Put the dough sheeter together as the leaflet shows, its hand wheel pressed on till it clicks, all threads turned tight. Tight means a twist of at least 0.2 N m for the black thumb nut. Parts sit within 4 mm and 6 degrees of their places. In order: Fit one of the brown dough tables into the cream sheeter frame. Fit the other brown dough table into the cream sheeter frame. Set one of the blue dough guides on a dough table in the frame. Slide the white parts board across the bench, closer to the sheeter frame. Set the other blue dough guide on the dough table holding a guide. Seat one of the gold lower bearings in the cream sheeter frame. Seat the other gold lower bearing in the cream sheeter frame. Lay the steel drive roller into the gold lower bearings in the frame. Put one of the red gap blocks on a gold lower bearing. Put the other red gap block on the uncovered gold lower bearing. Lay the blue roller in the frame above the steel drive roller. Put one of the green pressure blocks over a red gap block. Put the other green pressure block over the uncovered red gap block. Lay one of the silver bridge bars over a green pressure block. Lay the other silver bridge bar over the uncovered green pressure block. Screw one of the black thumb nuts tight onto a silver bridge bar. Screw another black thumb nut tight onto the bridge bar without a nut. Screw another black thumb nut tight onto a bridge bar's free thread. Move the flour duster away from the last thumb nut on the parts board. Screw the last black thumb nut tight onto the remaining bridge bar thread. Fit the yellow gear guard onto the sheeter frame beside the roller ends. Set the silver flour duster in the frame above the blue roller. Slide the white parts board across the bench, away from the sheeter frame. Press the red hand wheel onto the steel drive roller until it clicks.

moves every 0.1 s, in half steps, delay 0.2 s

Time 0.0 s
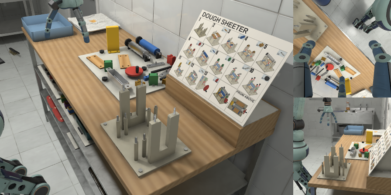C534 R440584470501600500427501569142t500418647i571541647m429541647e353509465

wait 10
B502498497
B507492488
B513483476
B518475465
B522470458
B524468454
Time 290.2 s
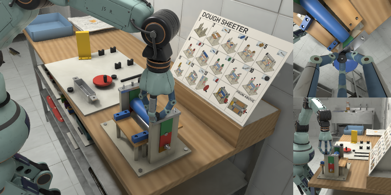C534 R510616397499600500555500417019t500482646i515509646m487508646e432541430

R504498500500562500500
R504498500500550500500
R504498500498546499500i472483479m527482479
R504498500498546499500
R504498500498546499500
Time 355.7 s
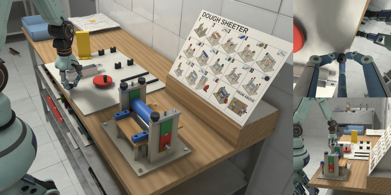C534 R422652499500600500405501468021t500481646i516508646m485509646e403516455

R572428442499516502500
R583432434497520501500
R589438429496522500500
R592440428496522499500
R593442426498522499500
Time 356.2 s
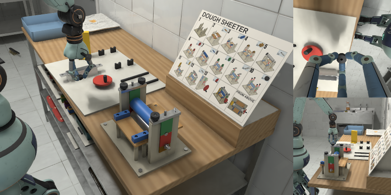C534 R441633483500600500401500484021t500481646i516508646m485509646e398510438

R591444426497522501500t500508496i491495496m510493495
R593444425496522500500
R596444423496522499500
R596446423496522499500
R596448423496522499500
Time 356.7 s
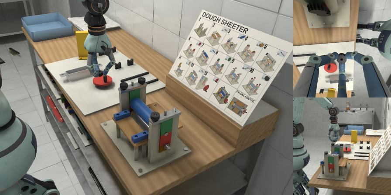C534 R469615460499600499400499506021t500481646i516509646m484509646e398509433

R594452423496522499500
R596460419496522499500
R596466417496522499500
R598472413496522499500
R596478413496522499500
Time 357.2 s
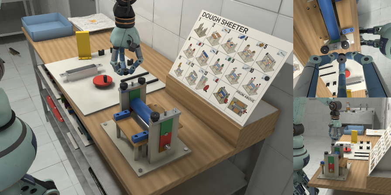C534 R494603438499600498404500527021t500481646i516509646m484509646e411513432

R595484408496522499500
R593488409499520497500
R585498417501514498500
R576510426501510498500
R556524444503504497500
